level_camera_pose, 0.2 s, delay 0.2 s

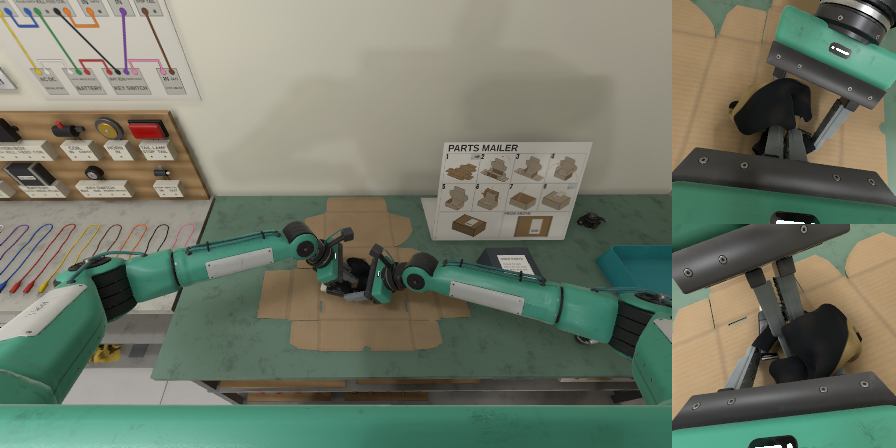R 44 711 374, -72 67 20, 26 -1 97, 63. L 45 689 387, 62 79 -1, 0 -1 -100, 3. Base. Head 0 50. Camera 739, 0 77 64, 100 0 0
R511678343428567520526499597063 L511672347562579499500499400003 B500500500 E500500

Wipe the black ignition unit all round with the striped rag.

R511678343428567520526499597053 L508674348562579499500499400003
